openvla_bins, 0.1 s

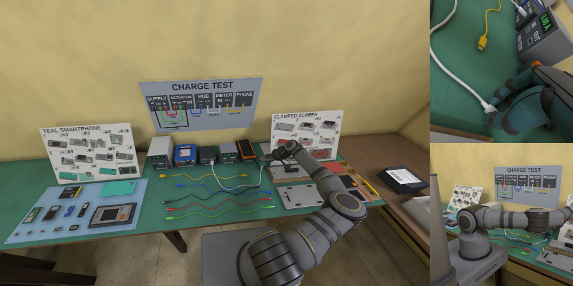R 271 143 830, 0 72 69, -95 -21 22, 7, tips 13 29 104, 20 49 106, 5 48 105. Base. Head -6 44. Camera 693, 0 -72 -70

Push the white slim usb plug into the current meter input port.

128 124 120 128 127 127 0 128 128 128 128 128 128 128 128 128 128 128 128 128 128
